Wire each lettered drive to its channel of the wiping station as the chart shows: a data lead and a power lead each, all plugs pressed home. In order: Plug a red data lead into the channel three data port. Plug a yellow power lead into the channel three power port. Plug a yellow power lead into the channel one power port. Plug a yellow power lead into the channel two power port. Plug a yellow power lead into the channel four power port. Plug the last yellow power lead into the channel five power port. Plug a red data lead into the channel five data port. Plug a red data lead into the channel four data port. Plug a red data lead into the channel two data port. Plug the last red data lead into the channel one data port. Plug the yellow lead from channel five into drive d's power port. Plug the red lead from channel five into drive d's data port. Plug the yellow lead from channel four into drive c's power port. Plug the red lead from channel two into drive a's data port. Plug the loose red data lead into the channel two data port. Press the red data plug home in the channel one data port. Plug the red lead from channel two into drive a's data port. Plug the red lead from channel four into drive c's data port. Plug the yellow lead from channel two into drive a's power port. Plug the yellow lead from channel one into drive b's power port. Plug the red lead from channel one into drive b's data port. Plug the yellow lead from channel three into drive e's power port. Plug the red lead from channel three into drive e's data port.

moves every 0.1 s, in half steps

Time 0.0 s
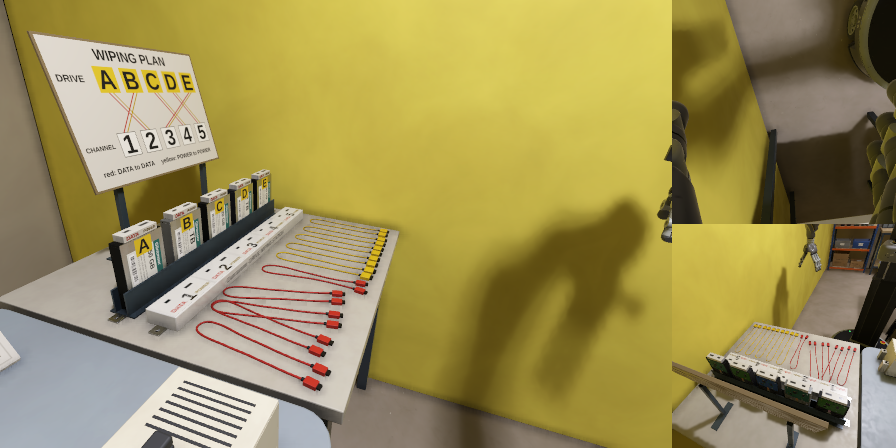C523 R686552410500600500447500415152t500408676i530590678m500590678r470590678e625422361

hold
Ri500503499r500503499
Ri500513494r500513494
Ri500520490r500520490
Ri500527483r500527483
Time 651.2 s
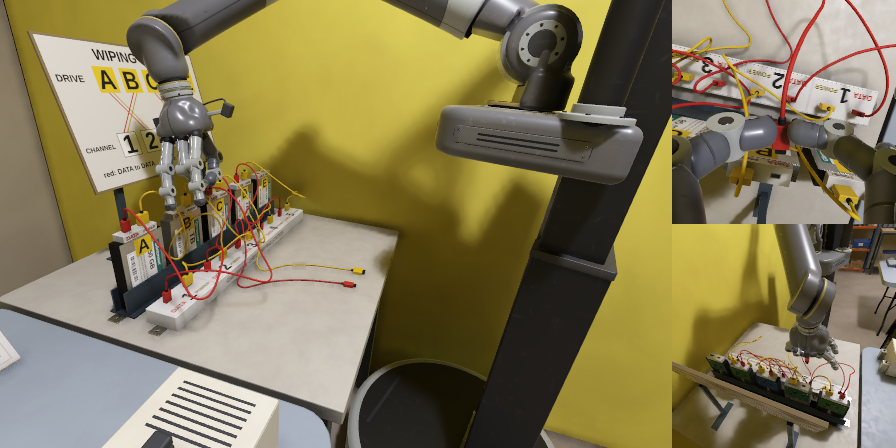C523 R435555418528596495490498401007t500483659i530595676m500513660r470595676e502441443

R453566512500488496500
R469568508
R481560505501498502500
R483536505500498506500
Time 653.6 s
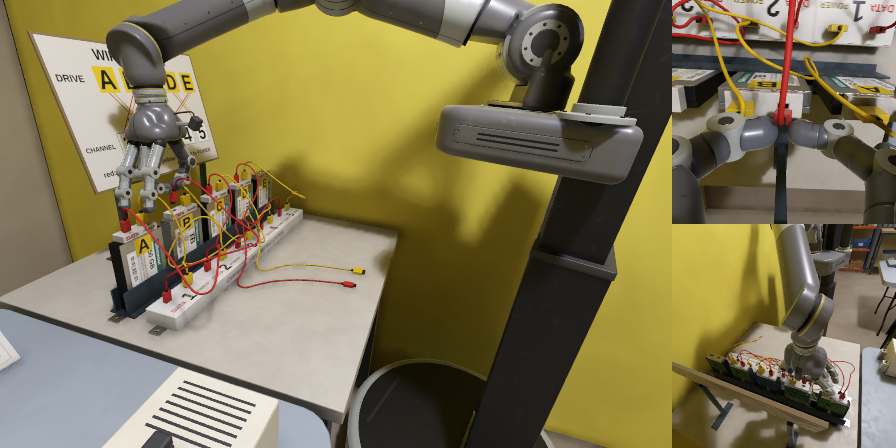C523 R415558421512599496472500404007t500483659i530595676m500513660r470595676e497452438

R501506502500500500500
hold
hold
hold
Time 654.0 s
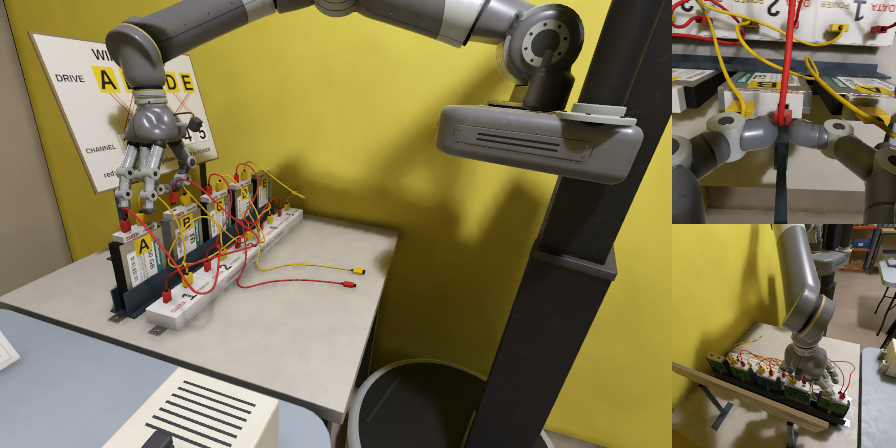C523 R415559421512599497472500404007t500483659i530595676m500513660r470595676e497453438

R501506502503500490500
R498512501506502483500
R497516497505502479500
R499514498504500483500
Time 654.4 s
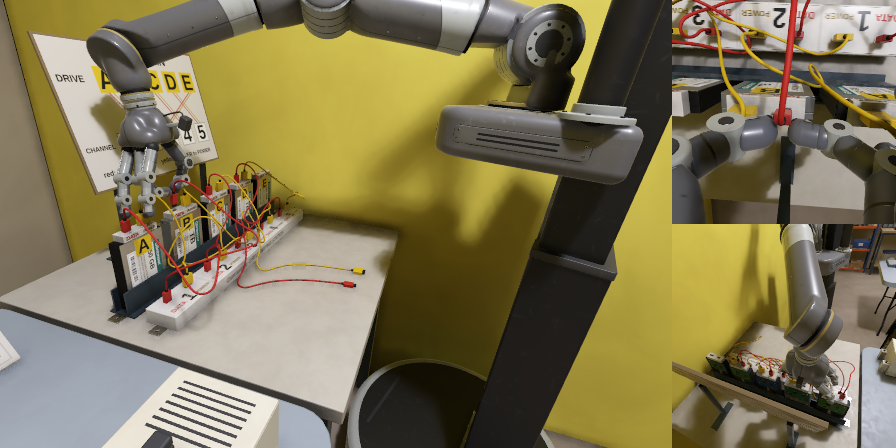C523 R415560421523597500471507405007t500483659i530595676m500513660r470595676e494463430

R500512500
R501510502
hold
hold
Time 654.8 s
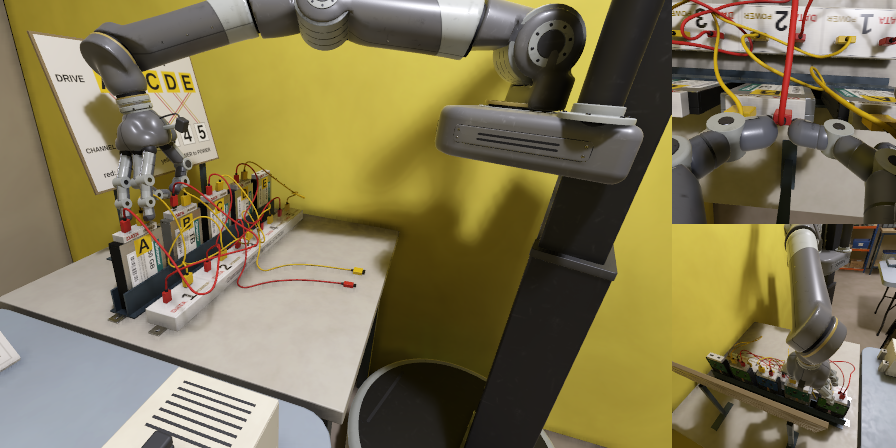C523 R415561421525597502472509405007t500483659i530595676m500513660r470595676e493469427

hold
hold
R500508504
R499510503
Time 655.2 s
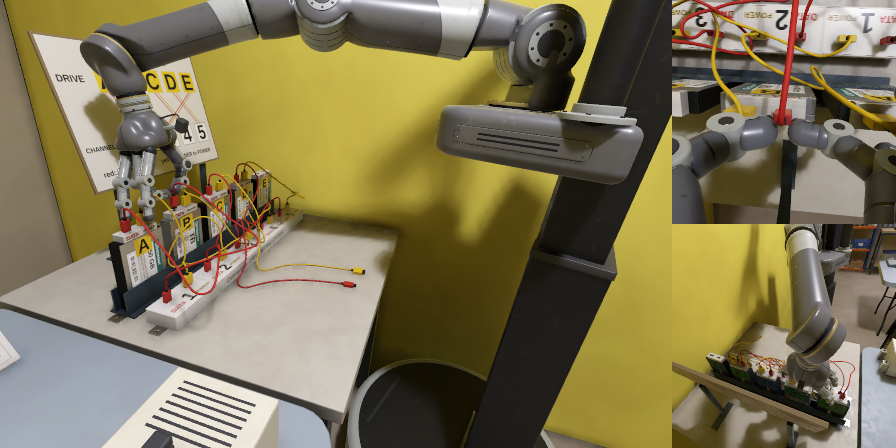C523 R414561421525597502472509405007t500483659i530595676m500513660r470595676e493469426

R501510502
R501510502
R499510503
R499510503
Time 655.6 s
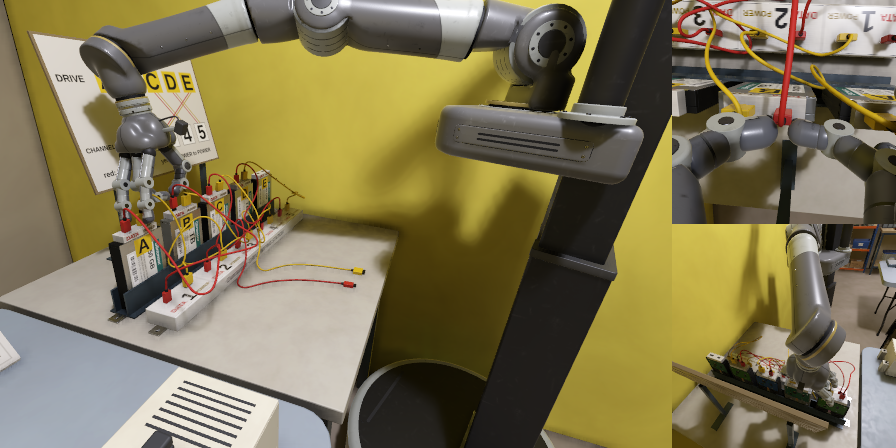C523 R414562421525597501472509405007t500483659i530595676m500513660r470595676e492471426

R501512504
R503516503
R505518502
R504522500
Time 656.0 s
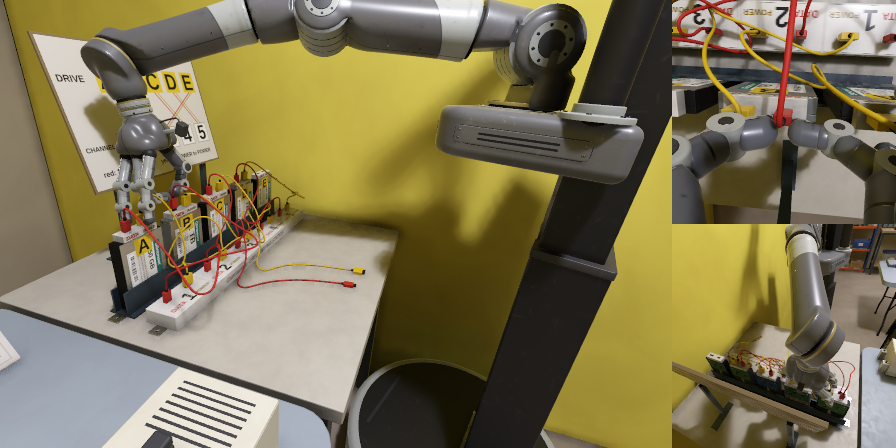C523 R414563421525597502472509405007t500483659i530595676m500513660r470595676e492472426

R504524500
R506526500
R506526500
R506524500
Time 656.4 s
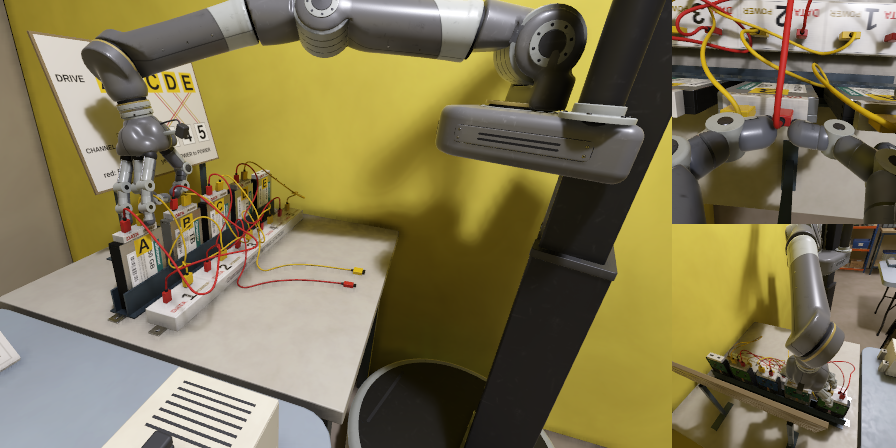C523 R414564422524597502471509405007t500482658i530595676m500513659r470595676e492472426

hold
hold
hold
R506524498t500518489m500473484
R505526496t500520488m500472482
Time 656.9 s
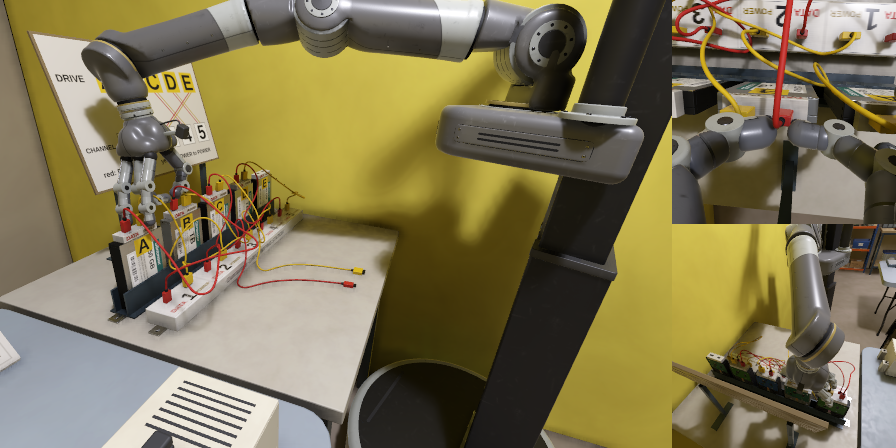C523 R414564422524597502472509405007t500482658i530595676m500513659r470595676e492472426

Rm500471481
hold
Rt500520487
hold
R506520498
R504512499
R502506499
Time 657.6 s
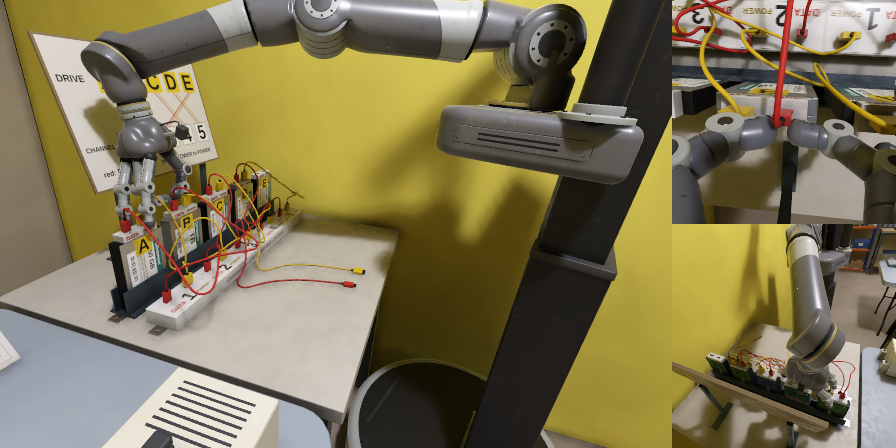C523 R414565421525597502472509405007t500482659i530595676m500512660r470595676e492473425

R502506499t500515491i500507496m500479487r500507497
Rt500506496i500517491m500493495r500517491
Rt500499499i500522487m500504500r500522487
Rt500498499i500519487m500506500
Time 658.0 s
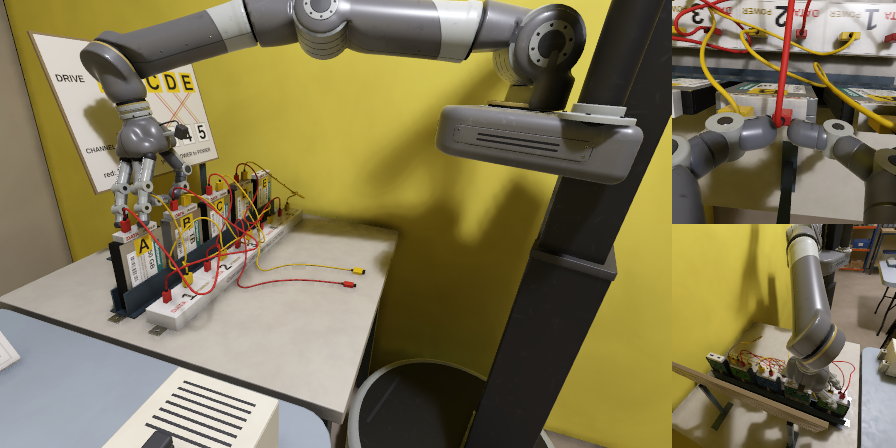C523 R414564421525597502472509405008t500482658i530611668m500513660r470610668e492473425

Ri500514489m500506500r500514489
R502506499t500497500m500503500
Rm500501500r500506495
hold
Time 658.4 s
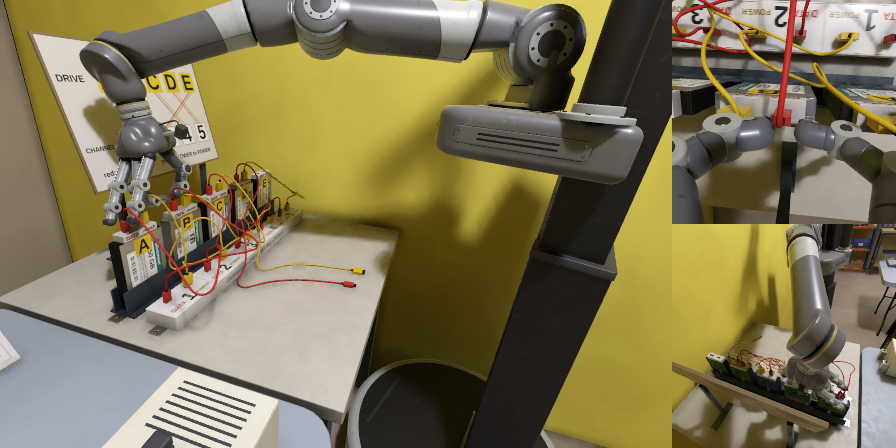C523 R414564421525597502472509405014t500481657i530624657m500518660r470624658e492473425

Rt500498501
hold
R503506501497502499500t500498502
hold
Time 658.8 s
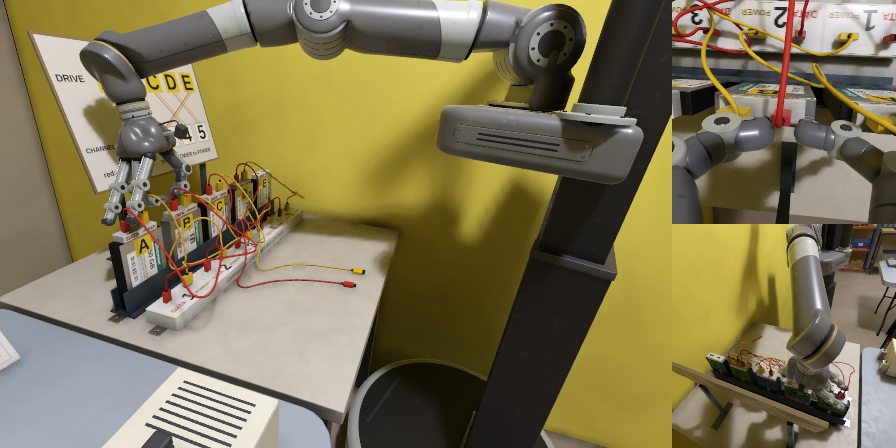C523 R414564421525597502471509405014t500480657i530624657m500518660r470625657e492473425

Rt500498502
R501504502
R501490504
R503472503t500494501m500503500
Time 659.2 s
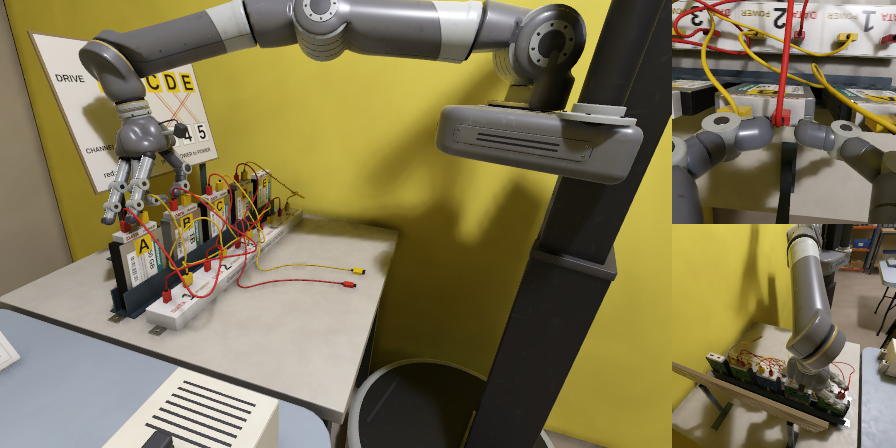C523 R414563421526597501471509405015t500480658i530624657m500518660r470625657e492473425

R505448502496500501500
R511432500493500503500
R523430498489506504500t500500499
R534436500487514505500t500500499m500502500
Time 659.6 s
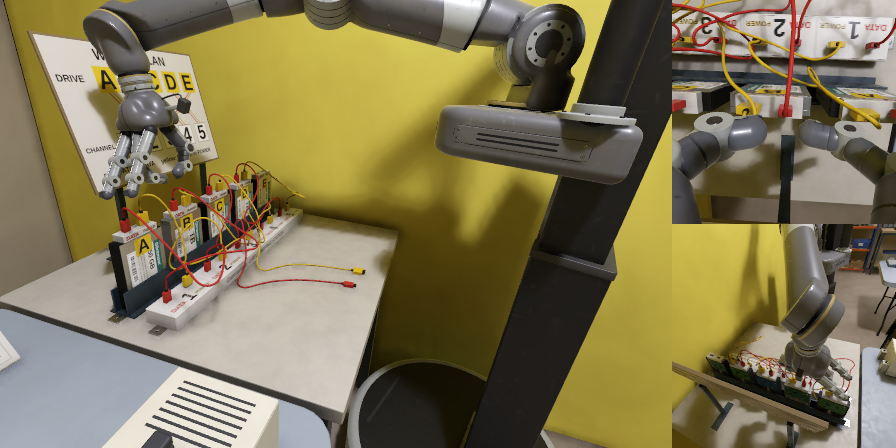C523 R417550421523597497469504405023t500475658i530624657m500521660r470625657e495456432

R544456502491526505500t500497499m500505500e541408568
R553482503496536506500t500497500
R560496505498540505500
R566498504500544504500
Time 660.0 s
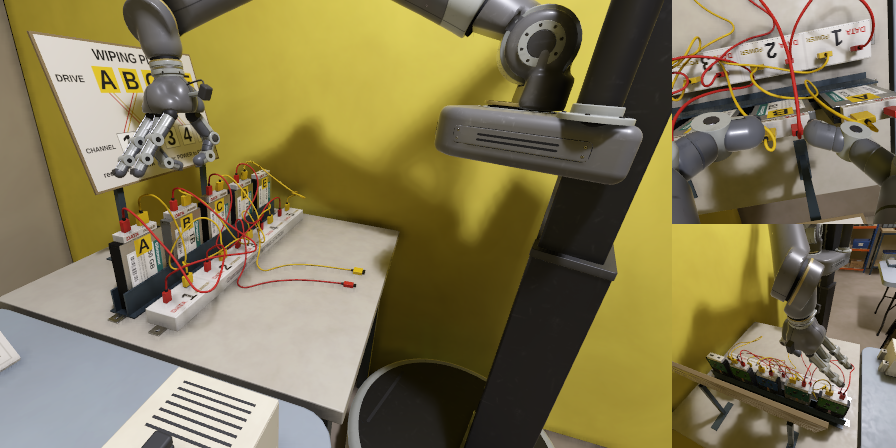C523 R428545421517598488447499415029t500473658i530624657m500525660r470625657e505437445

R574498503500552506500
R581500505500556506500
R590500506503562507500
R597502505505568507500
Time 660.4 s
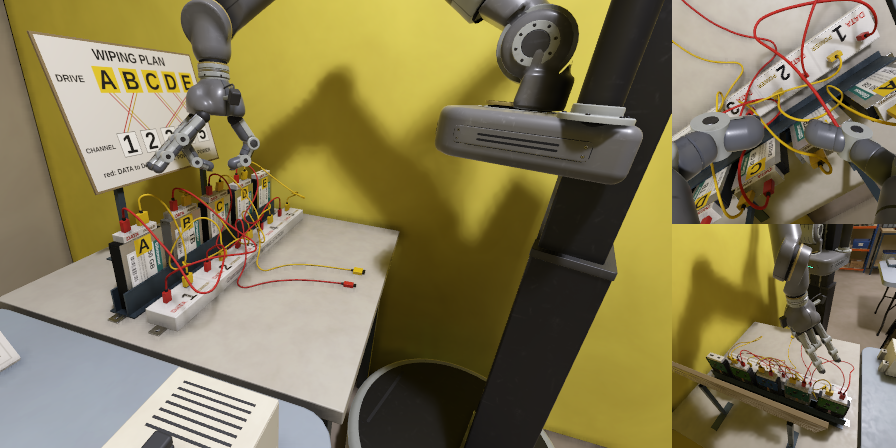C523 R445545422505599485416496446030t500473658i530624657m500526660r470625657e519418451

R599504506506570504500
R597508507506570504500
R592516511508570503500
R588522515506570500500
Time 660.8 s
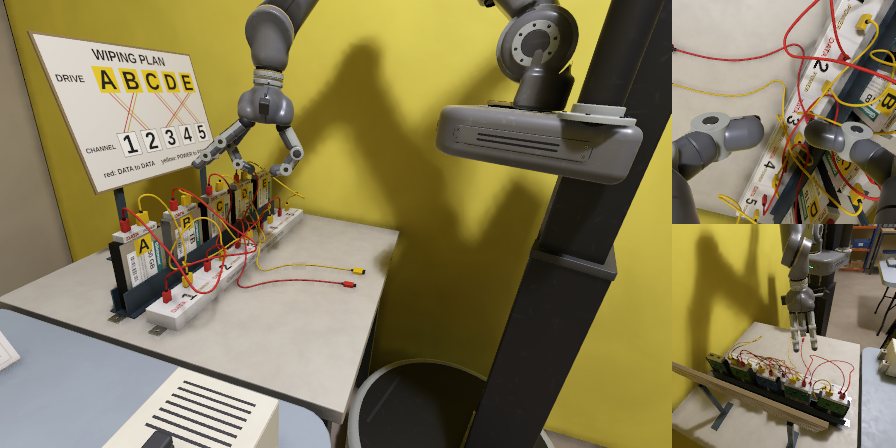C523 R466547424494599491400493498030t500473658i530624657m500526660r470625657e533402443

R581530520506572498500
R577538526506572498500
R572544530504570499500
R568548531504570499500
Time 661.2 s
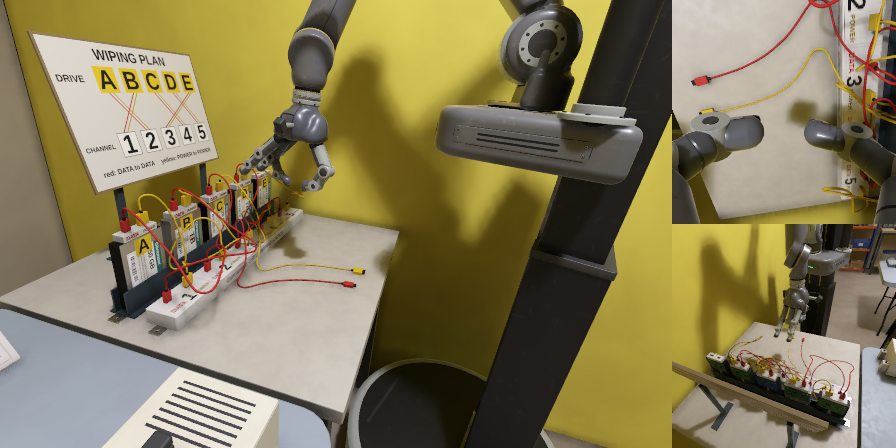C523 R484555430491600499414493551030t500473658i530624657m500526660r470625657e535398433

R569552533503570497500
R568554531503570497500
R567558528503568497500
R567564523503566497500
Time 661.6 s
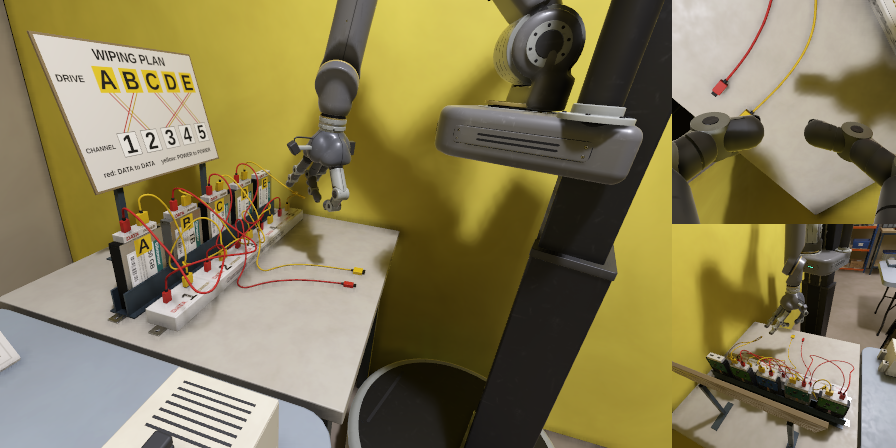C523 R499567437495600504453494588030t500473658i530624657m500526660r470625657e527403428

R568574514503562497500
R567582506501560497500
R565588501501556497500
R561584496499550498500
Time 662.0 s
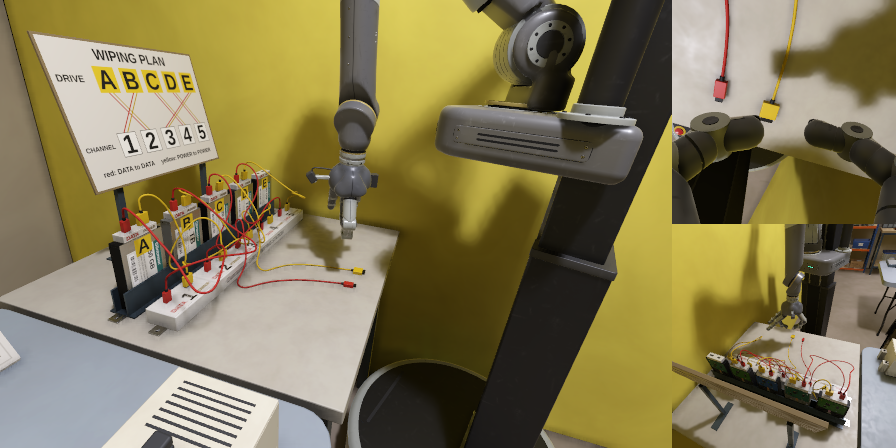C523 R512583439499600506494494600030t500473658i530624657m500526660r470625657e513418430

R543564496500536500500
R527538498500522500500
R514518497500510500500
hold
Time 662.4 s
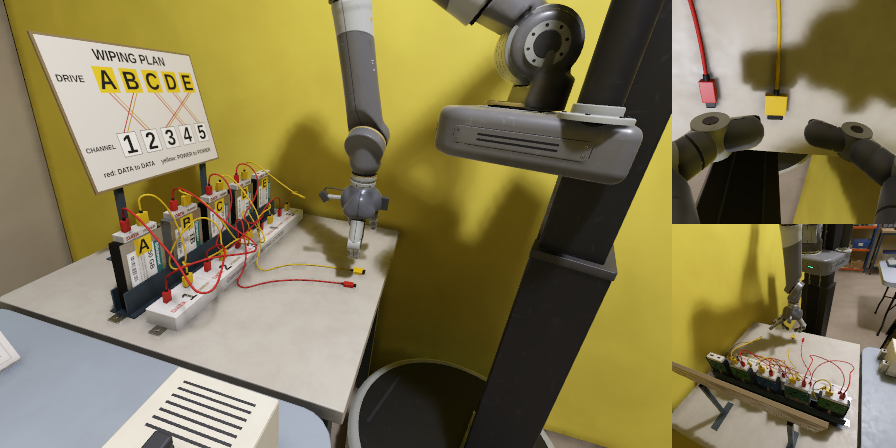C523 R521595438502600506519494598030t500473658i530624657m500526660r470625657e507429436

hold
hold
R500506500
R500518500500502500500
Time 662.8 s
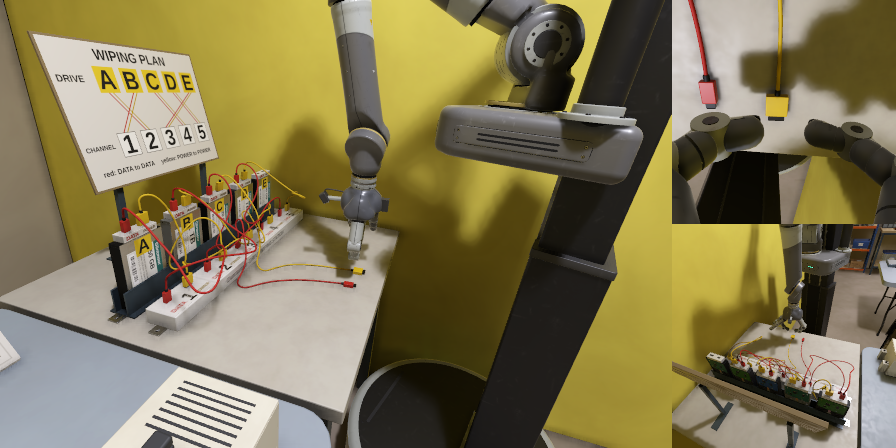C523 R521597438501600506519494598030t500473658i530624657m500526660r470625657e507429436

R500534500
R498546501500502500500e476552505
R497548499500504500500e476552505
R499544498e481548505
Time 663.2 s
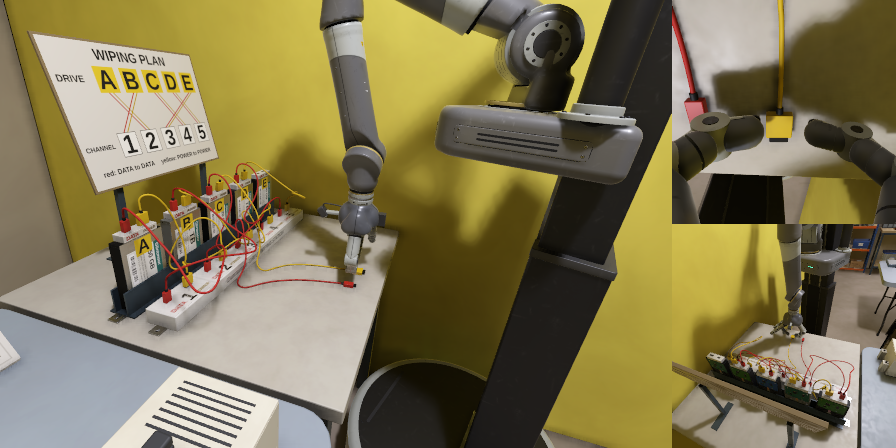C523 R521605438502600506521494598030t500473658i530624657m500526660r470625657e502439437

R500530500e488534507
R500516500e493518505
Re499508503
R500502500
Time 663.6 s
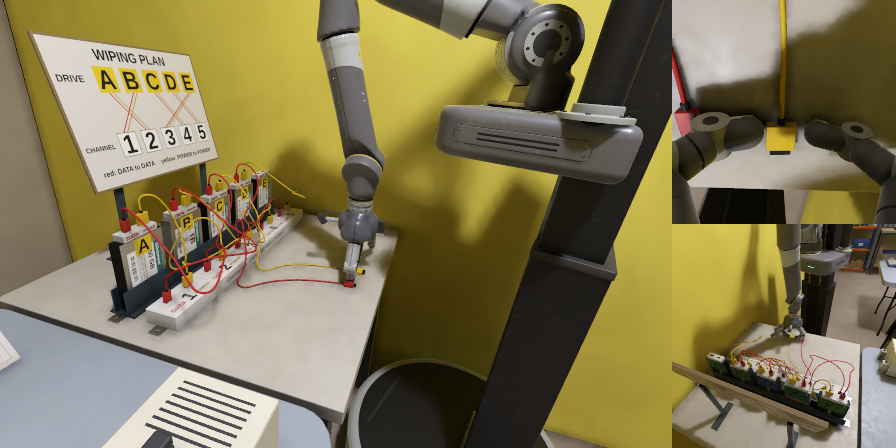C523 R521610438502600506521494597030t500473658i530624657m500526660r470625657e500444438

hold
hold
R503498501
Rt500506500m500496500
Rt500507500m500495500
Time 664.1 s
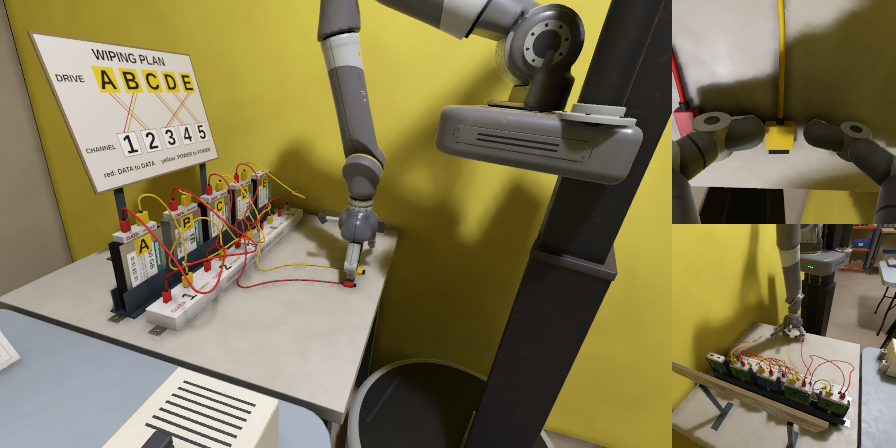C523 R521610438502600506521494597028t500474658i530624657m500525660r470625657e500444439

Rm500495500
Rm500495500
Rt500502500m500495500
Rt500497500m500499500
Rt500500499i500498502m500496498r500498501
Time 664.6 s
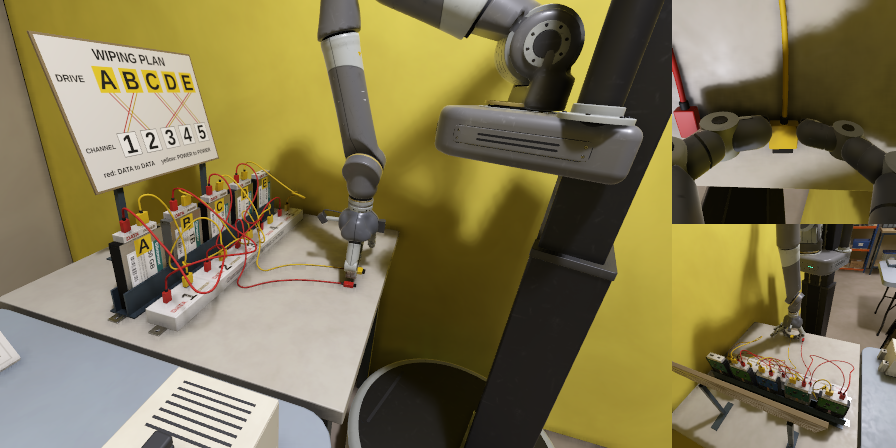C523 R521610438502600506521494597018t500479658i530624657m500520660r470625657e500444439

Ri500495504r500497503
R500498500t500503499m500495498r500496503
R500488500r500494505
R500476500t500503499i500496503
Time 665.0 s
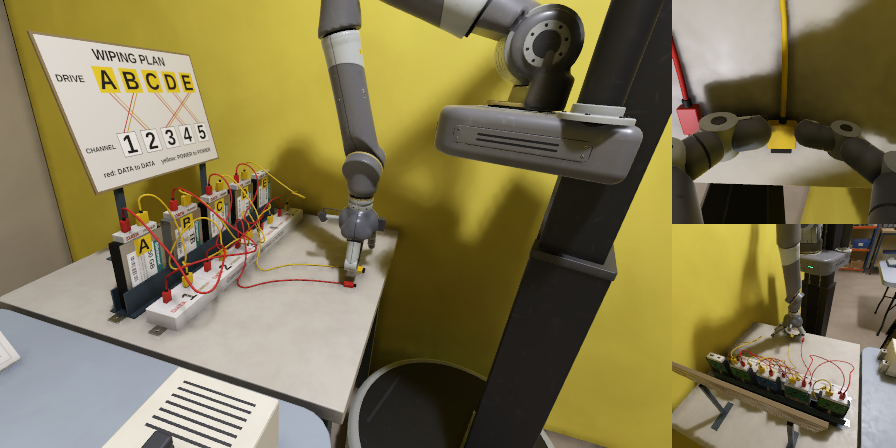C523 R521608438502600506521494597017t500478658i530619661m500518660r470619662e501443438

R501456502t500504499i500495504m500494498r500495504
R499442503t500505498i500494504m500493497r500495503
R499450503i500495504m500492497r500496503
R500470500t500506497i500496503m500491496r500496503
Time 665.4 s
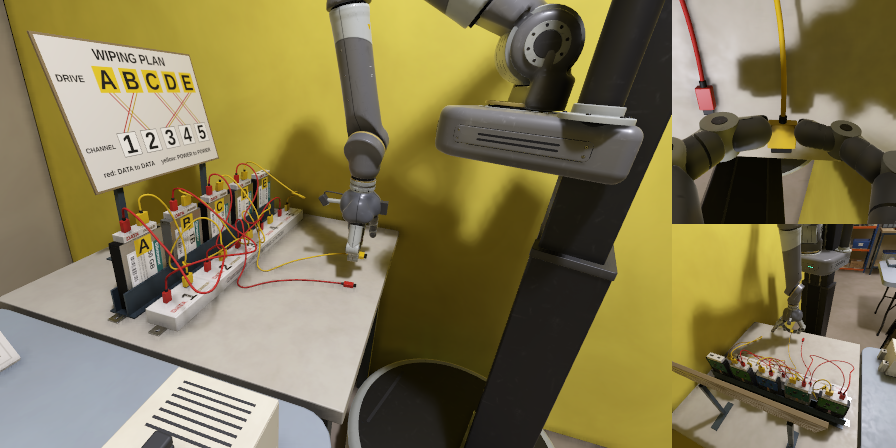C523 R521597439501600506521494597016t500478658i530613666m500518660r470613666e506431437

R500486500i500496503m500490496r500496503
Rt500507497i500496502m500489495r500496503
R500500500
Rt500508496i500497502m500488494r500497501
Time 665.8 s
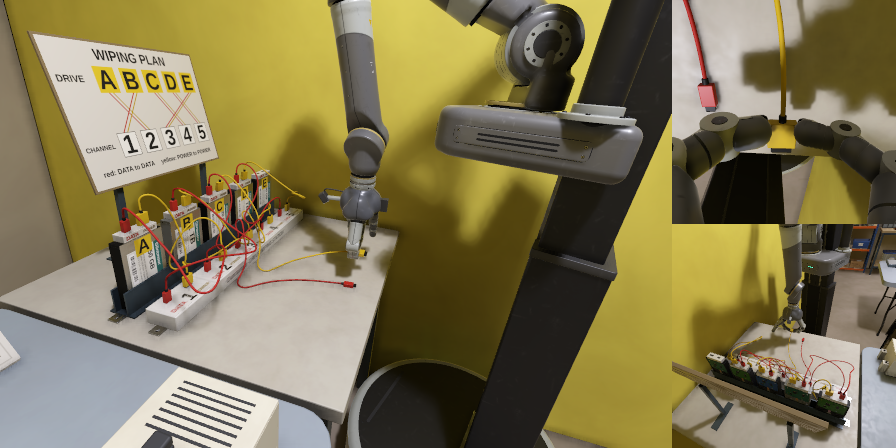C523 R521596438502600506521494597016t500478658i530608669m500518660r470609669e507429436

R498498501t500509495i500497502m500487493r500498501
R493486505500490500500i500496502m500486493r500497502
R489472511501478502500t500510495i500496502r500496502
R479448519499460503500i500497502m500485492
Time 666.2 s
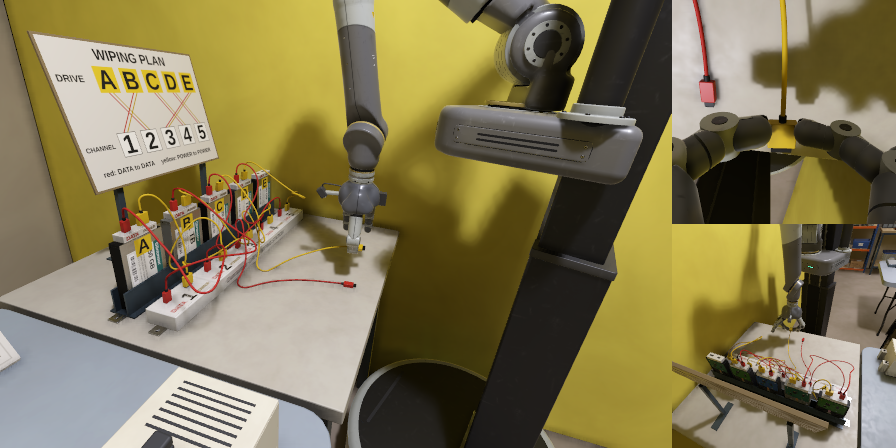C523 R519593440500600506513494599016t500479658i530604671m500518660r470606671e508426435

R470428527499444503500t500511494i500497502m500484491r500496502
R464418533501436504500i500497502m500483491r500497502
R464416535501432502500
R466424539499432503500t500512493i500497502m500482490r500496502
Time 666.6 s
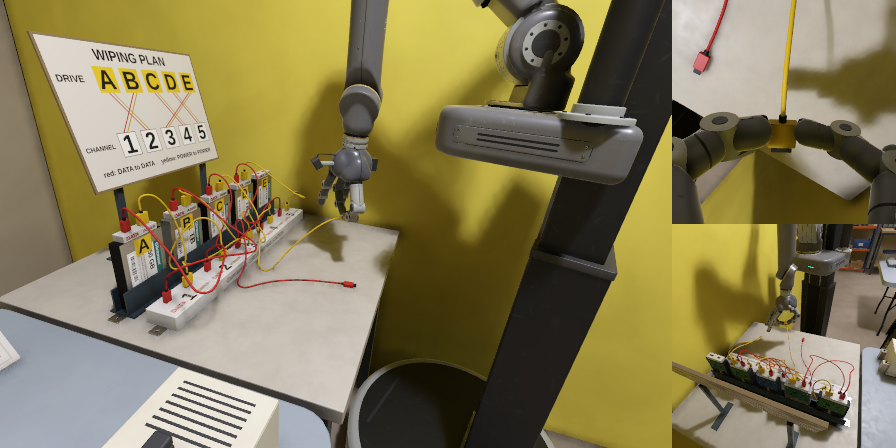C523 R512576446495600505466493594016t500479658i530601673m500518660r470601673e523408436

R469434542499434503500t500513493i500496502m500481489r500496502
R474444544498436501500
R477452545496438501500i500497501m500480489r500497501e572474569
R478458547496442501500i500497501r500497501
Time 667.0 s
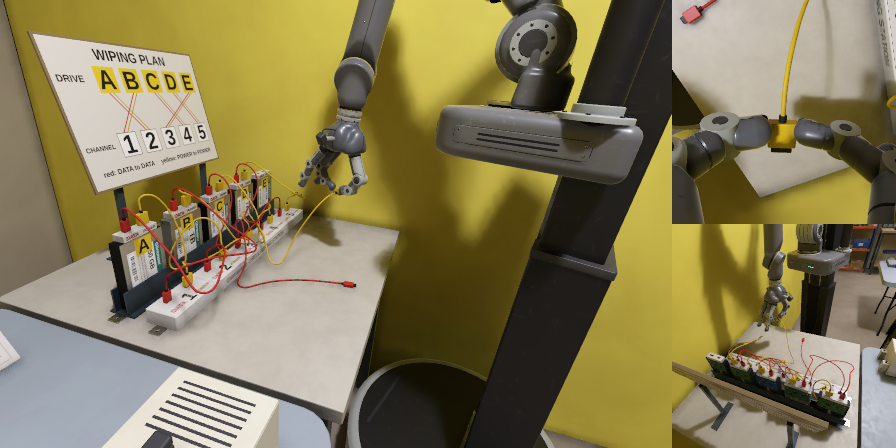C523 R505561457492600500421493561016t500479659i530597675m500518660r470597675e539399448

R480460547496440501500e560488556
R479460545496440501500
R478460543496440501500
R478460547496438501500
